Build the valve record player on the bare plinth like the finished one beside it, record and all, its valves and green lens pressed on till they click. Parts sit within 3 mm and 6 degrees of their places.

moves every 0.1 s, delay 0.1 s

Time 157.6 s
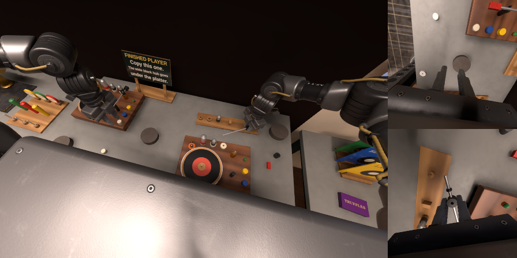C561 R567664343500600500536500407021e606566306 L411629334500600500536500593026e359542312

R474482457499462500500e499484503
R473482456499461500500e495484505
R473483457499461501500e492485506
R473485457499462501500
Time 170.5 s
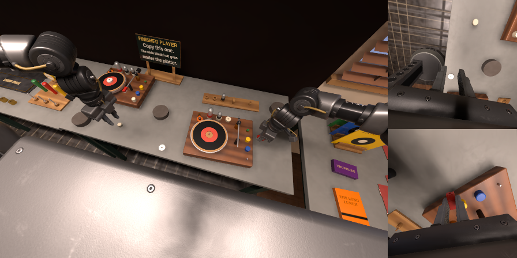C561 R581666330491600505453500412015e627570289 L411629334500600500535501594026e359542312

R471490485500459503500e492490510
R471490484500459504500e491492510
R472490484500460504500e489491512
R472490483500460503500
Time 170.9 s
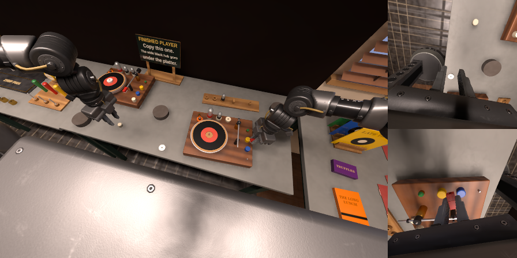C561 R569662324486599499506500400015e624567293 L411629334500600500535500594026e359542312

R473490484499460503500
R472490484498460503500
R473490484498460503500
R473489483498459502500
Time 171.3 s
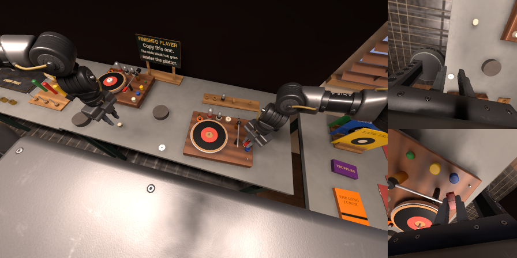C561 R559658318485598490556500417015e618563298 L411629334500600500535500594026e359542312

R475492484498461502500
R478504487498468502500
R484517490498477501500
R492524494499488500500e483514507
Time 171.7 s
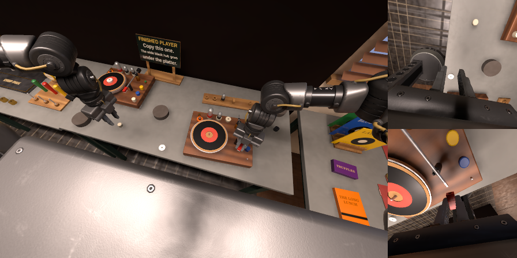C561 R550657312489598481588500452015e609561305 L412629334500600500535500594026e359542313

R498522498e492512502
R501514500e497508500
R501506500e500505499
hold
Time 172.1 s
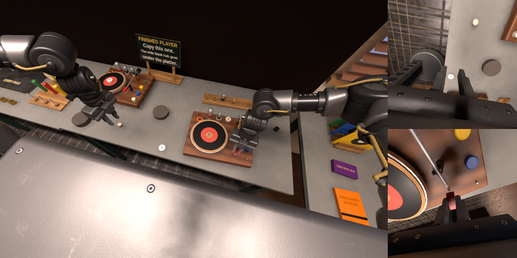C561 R548665311491598480591500458015e604566307 L411629334500600500535501594026e359542312

hold
hold
R500500501
R501500502500499501500
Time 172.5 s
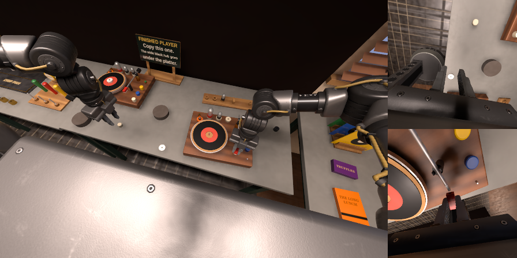C561 R548665311491598480591500458015e604566307 L411629334500600500535500594026e359542312

R501500502
R501500502
R501501501
R502501501
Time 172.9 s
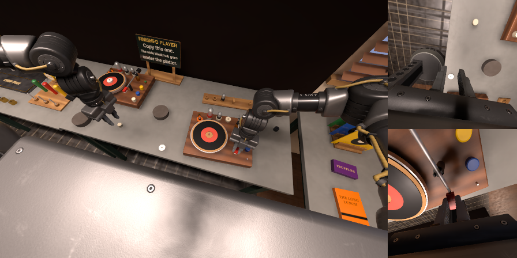C561 R549665312490597480591501459015e604566307 L411629334500600500535500594026e359542312

R503501500
R503500500
R503501500
R503501500
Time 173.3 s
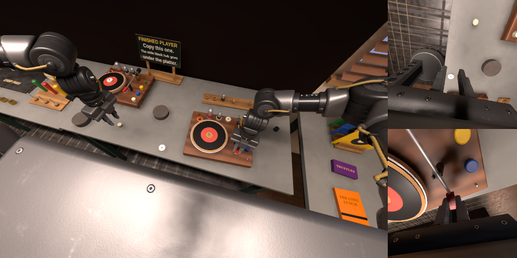C561 R550665312490597480591501459015e605566306 L411629334500600500535500594026e359542312

R503501500501499499500
R503501501504496498500
R502501502507492497500
R502501503509490496500
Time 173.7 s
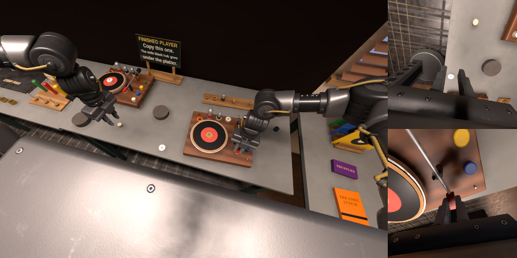C561 R551666313492598483592501462015e605566306 L411629334500600500535500594026e359542312

R501501503510489496500
R500501504510489497500
R500501505509491498500
R500501505507494499500
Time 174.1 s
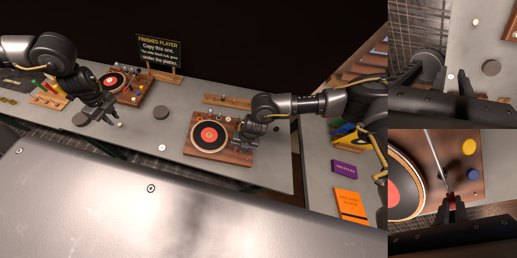C561 R551666314498600495597500476015e603565307 L411629334500600500535500594026e359542312

R500501504504497499500
R500501503
R500500503
hold
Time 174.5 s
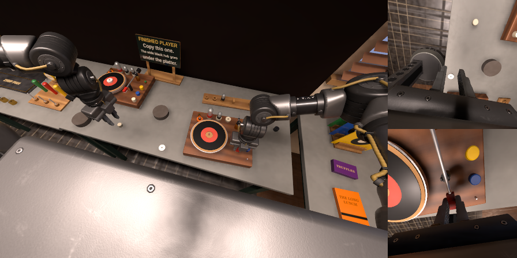C561 R551666316500600499598500480015e602565308 L411629334500600500535500594026e359542312

hold
hold
R500500500500500500511
hold
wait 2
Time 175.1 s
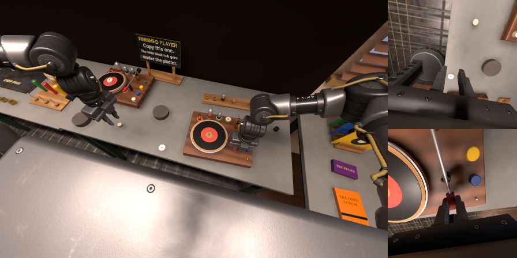C561 R551666316500600499598500480019e602565308 L411629334500600500535500594026e359542312

R500498500
R500488500
R502476500500501500520e505480501
R508466502498506501500e509471499
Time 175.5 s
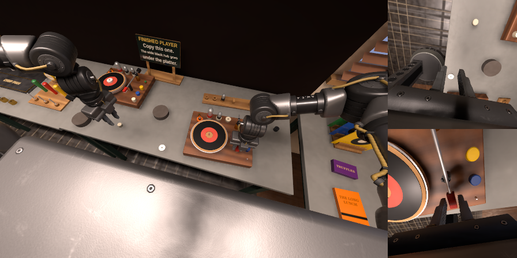C561 R551665316500600499598500480026e603564308 L411629334500600500535500594026e359542312

R515465506495514502500
R525479511492525503500
R533498515490534504500
R538512517489539506500
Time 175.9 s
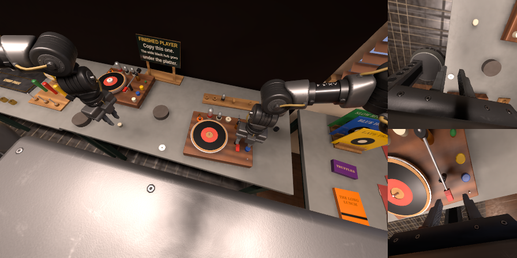C561 R556653318497600495593501463046e609555306 L412629334500600500535500594026e359542313

R538514519490540508500
R538514519491540509500
R537513519493539510500
R536514520494539511500
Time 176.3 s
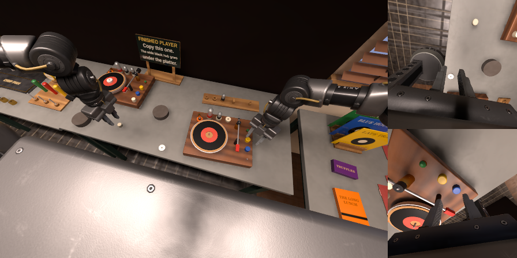C561 R570658325482597486562500421046e620561297 L411629334500600500535501594026e359542312

R537513522496540512500
R537514523497540512500
R538513524499540512500e521519471
R538513525501539512500e519520470
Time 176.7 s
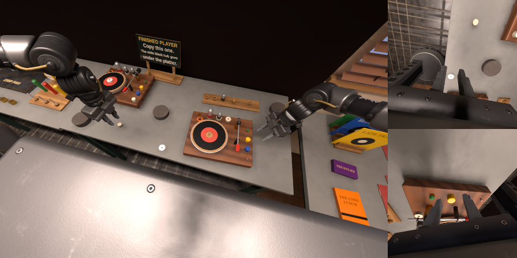C561 R584663333461592495513500401046e630569286 L411629334500600500535500594026e359542312

R539512526503540512500e518522467
R538512526505540512500e516525466
R540513526506540511500
R542513527507540511500
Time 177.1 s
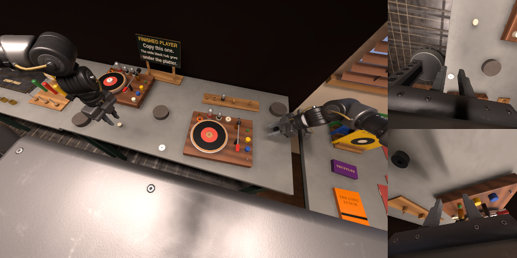C561 R599668343451585520461500408046e637577274 L411629334500600500535500594026e359542312

R542512527508540510500
R540512525509538508500
R535512521509533505500
R523515514507522503500
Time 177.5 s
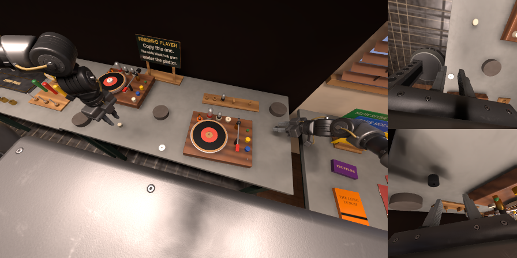C561 R615673353459575552421499439046e639587263 L411629334500600500535500594026e359542312

R511517508504511501500
R501513503
hold
hold
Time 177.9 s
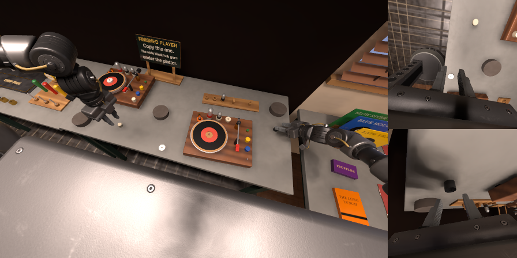C561 R622679356469571563410499456046e637594260 L411629334500600500535500594026e359542313

hold
R500500500
hold
hold
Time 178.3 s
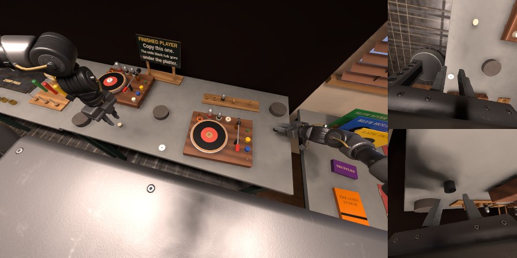C561 R622679356469571564410500456046e637594260 L411629334500600500535500594026e359542313

R500508500
R500516500
R500521499
R500517500
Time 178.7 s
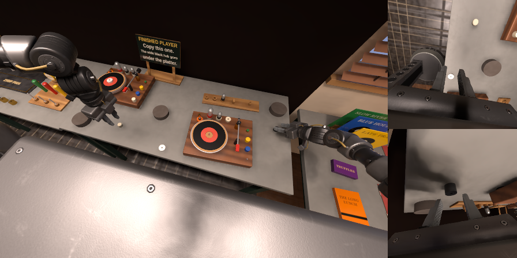C561 R622682356469571563410500456046e635596261 L411629334500600500535500594026e359542313

R500511500
R500505500500500500460
R500502500500500500460
R500502500500500500460
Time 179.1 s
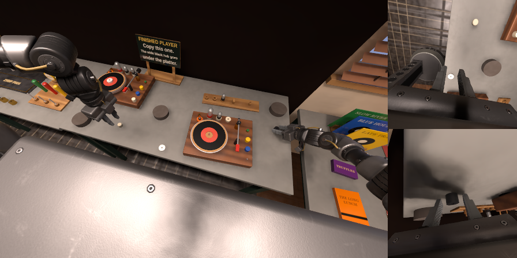C561 R622687356469571564410500456046e632598262 L411629334500600500535500594026e359542312

R500501500500500500468
hold
hold
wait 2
R500490500
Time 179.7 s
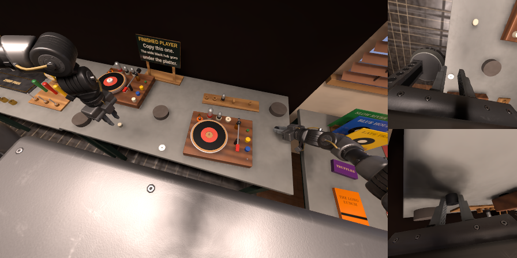C561 R622687357469570564410500456027e632599263 L411629334500600500535500594026e359542313

R497480500499498500500
R490473501496490497500
R481476500491480494500e504469527
R472482501488471491500e493465545
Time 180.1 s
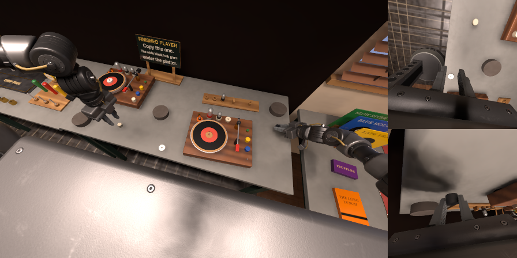C560 R619680357466573559414500449027e635595262 L411629334500600500535500594026e359542313

R469489501486466488500e479468556
R467491501487464486500e470471559
R468491501488464484500
R470490501490464483500
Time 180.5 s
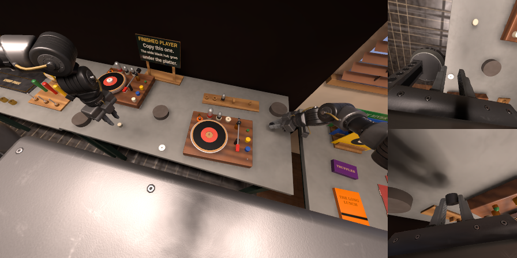C561 R608676356459587529443500418027e630583280 L411629334500600500535501594026e359542312

R471490502492463482500
R473489504495463481500
R473489505497463480500
R473489505500464480500
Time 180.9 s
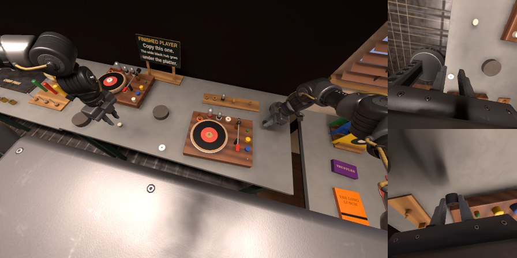C561 R597672358474596504488500401027e614573299 L411629334500600500535500594026e359542312

R473490506502464480500
R473489507504465481500
R473489508506465482500e472477517
R473489509508465483500e479479511
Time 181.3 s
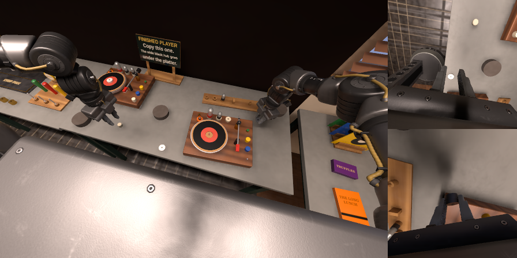C561 R587668360499600500535500406027e600565309 L411629334500600500535501594026e359542312

R472489510510465484500e486489507
R471488511512465486500e494495503
R471488512514465488500e501499500
R470488512516465489500e504495499
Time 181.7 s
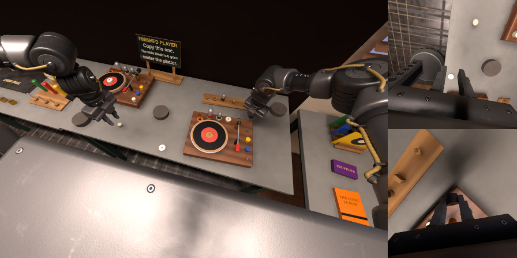C561 R576664364516597518574500433027e594560312 L412629334500600500535501594026e359542312

R469489512516465491500
R471493511515469493500
R476500509513475496500e510509495
R485509505508485498500
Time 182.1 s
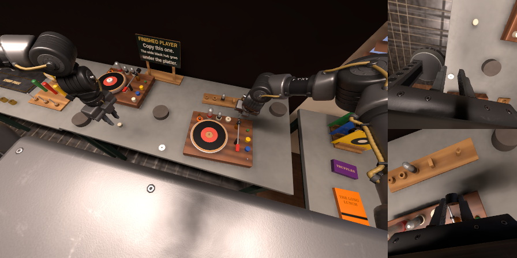C561 R565660369513589544596500471027e595558312 L411629334500600500535500594026e359542312

R495515502
R500513500
hold
hold
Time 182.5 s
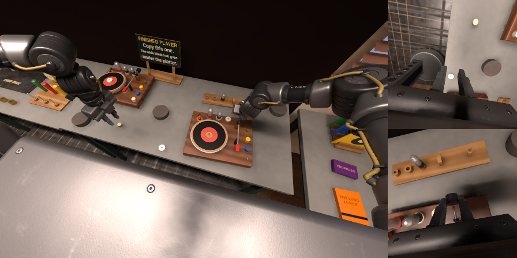C561 R562665370510587549598500480027e596563311 L411629334500600500535501594026e359542312

hold
hold
hold
hold
R501500500
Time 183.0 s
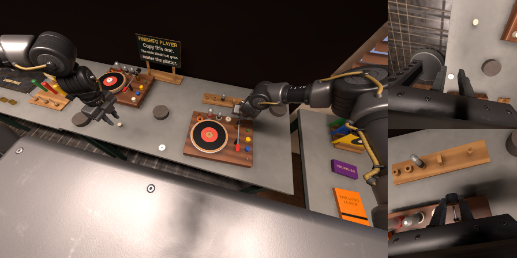C561 R562665370510587549598500479027e596563311 L411629334500600500535500594026e359542312

hold
hold
R500499500501499500500
hold
hold
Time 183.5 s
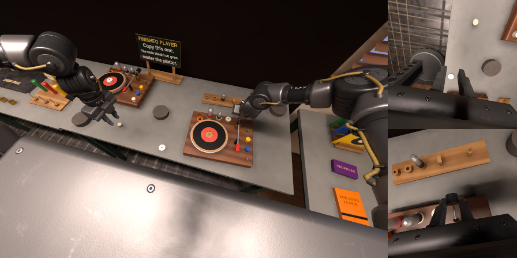C561 R562665370510586550598500480027e597564311 L411629334500600500535500594026e359542312

R500500499
R500500497
R499500496
R499500496
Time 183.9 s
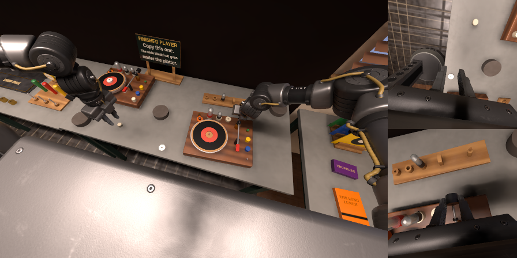C561 R562665369510586550598500480027e597564310 L411629334500600500535500594026e359542312

hold
R500500498
R500501498
hold
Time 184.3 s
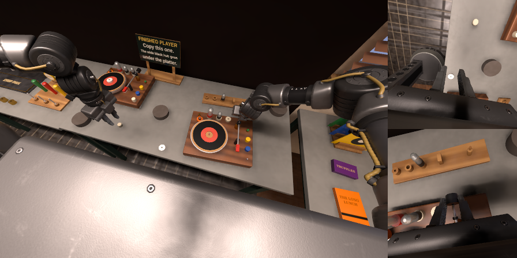C561 R562665368510586550598500480027e597564310 L411629334500600500535500594026e359542312

R500501498
R500501499
R500501499502500500500
R499500499506500499500
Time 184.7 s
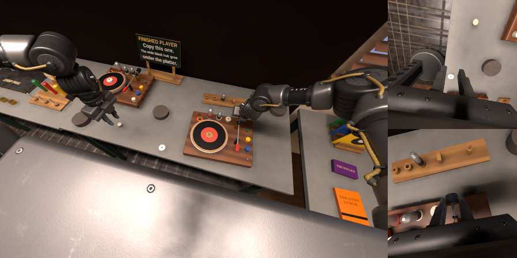C561 R562665368510586550598500480027e597564310 L411629334500600500535500594026e359542312

R499499497510500498500
R499499496512500497500e509512494
R499498496511500498500e509516492
R500499495509500498500
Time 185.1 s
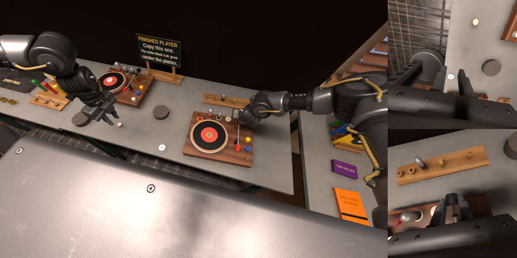C561 R562665367512579560598500480027e599566309 L412629334500600500535500594026e359542312

R500498495508500499500
R499500494506500499500
R499499495505500499500
R499500494
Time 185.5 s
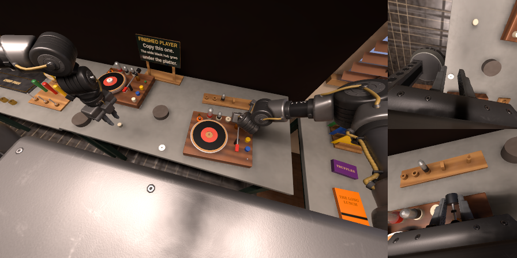C561 R561665365513572568598501480027e601570307 L411629334500600500535500594026e359542312

R499500494
R499500494
R499500495
R499500496
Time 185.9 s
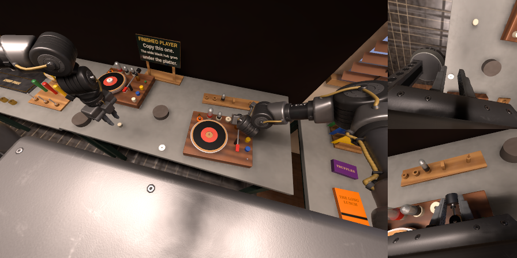C561 R561665363514571569598500480027e602571307 L411629334500600500535500594026e359542312

hold
hold
hold
R500500499500500500511 L506507498500503500530
R501498499 L514516497500506500500
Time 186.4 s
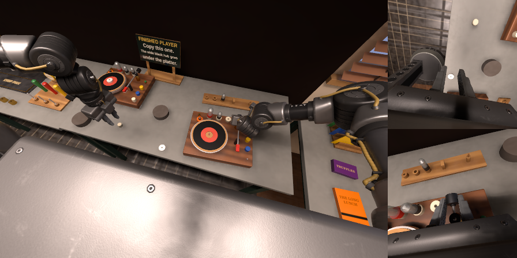C561 R561665362514571569598500480027e602571307 L411629334500600500535500594026e359542312

R501490499 L524528495500510500500
R504481497499501500500 L531537495500512500500
R512476485496502501500 L538545493500515500500
R523477470492504502500 L542549492500517500500
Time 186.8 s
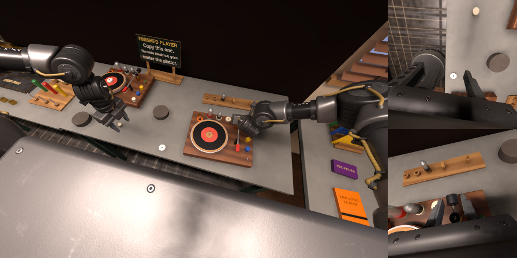C561 R561662362514571569598500480038e604569306 L419638332500600499546501589056e366545321

R534479456488506503500e533478485 L544550490500518500500e549532540
R540481449486507504500e534474482 L544550491500517500500e550534534
R542480446485507504500 L543551491501517499500e550538527
R542481444485507504500 L542550492501517499500
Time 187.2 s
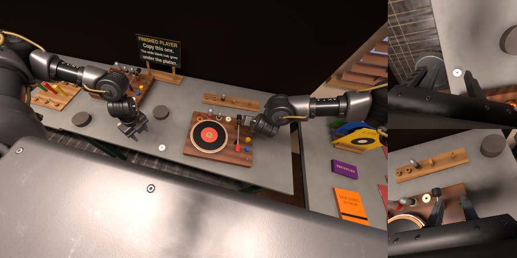C561 R572653347515580558597501474038e615562301 L435658329499600499564501577056e384557336

R541481445485507504500 L537546492500516499500
R541481444485507505500 L531541494500514500500
R541481444485507505500 L519532496
R540481443485507505500 L509522498501503500500
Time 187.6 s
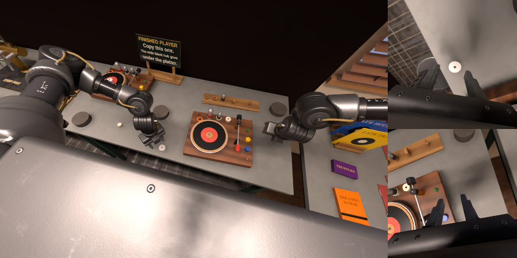C561 R587646326514590540594501465038e631552288 L450676326499600499579501561056e401572342

R540481443485507506500 L502512499
R539480444485507506500e535479439
R539480444485507507500 L499500500
R538480445485507507500
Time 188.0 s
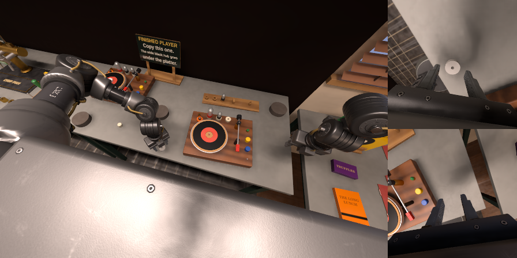C561 R603638305510597522590501457038e645544267 L452682326499600500581501559056e405577342

R535482450487507507500
R530484457489506506500
R522488468492504504500
R514492478494502503500
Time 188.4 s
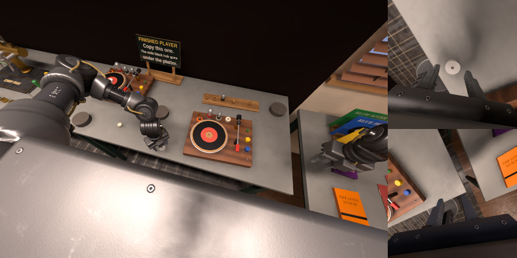C560 R616632287502600505586501449038e653541243 L452682326499600500581501559056e404577342

R507496489
hold
hold
hold
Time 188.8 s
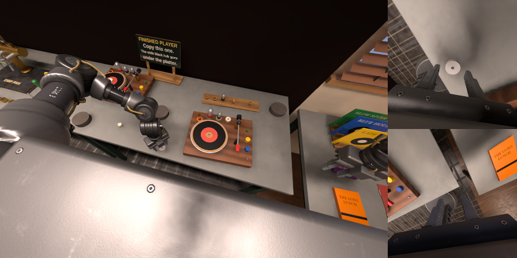C561 R620629280499600500585501448038e655542235 L452682326499600500581501559056e404577342

hold
hold
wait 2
L501506500
L501512500
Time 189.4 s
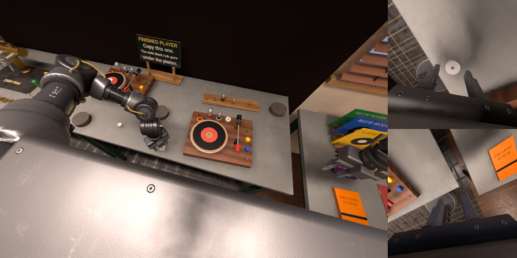C561 R620630281499600500585500448038e655542236 L452682326499600500581501559056e404577342

L500514500
L500511501
L500507501
L500505500500500500460
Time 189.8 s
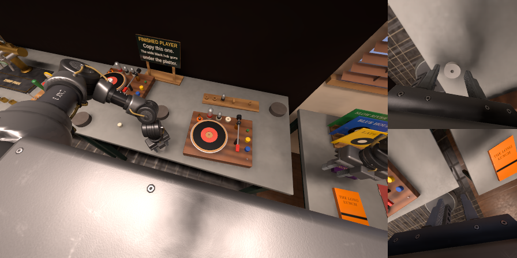C561 R620630281499600500585500448038e655542236 L452687326499600500581501559056e405580341

L500502500500500500460
L500501500500500500460
L500500500500500499460
L500500500500500499463
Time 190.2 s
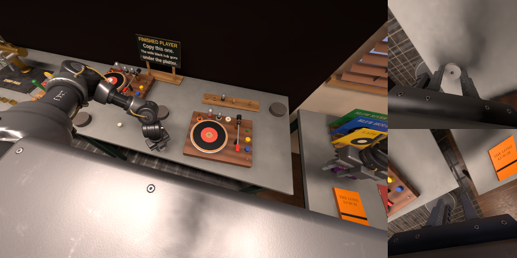C561 R620630281499600500585500448038e655542236 L452688326499600500581501559036e405581341

hold
hold
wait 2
L500490500
L502478500
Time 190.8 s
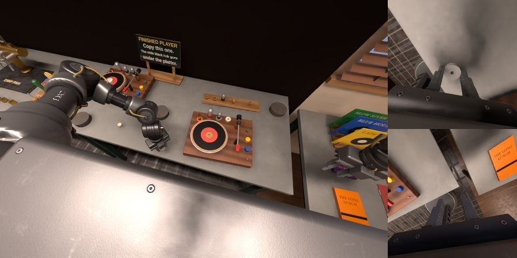C561 R620630281499600500585500448038e655542236 L452688326500600500581500559036e404581341

L509463501e508474511
L518455502500501501500
L534454506500507501500
L549460509500513501500
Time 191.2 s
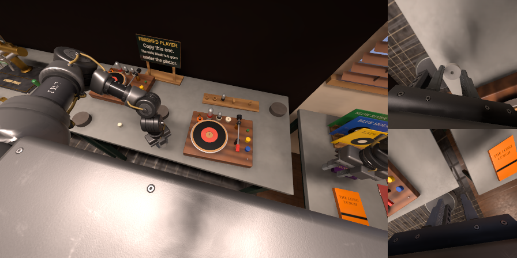C561 R620629281500600500585500448038e655542236 L457674327500600500581500558036e407573344

L560472511500517500500
L566481512500517500500
L568487512500516500500e568489506
R499499500 L569487512500516500500e567488502
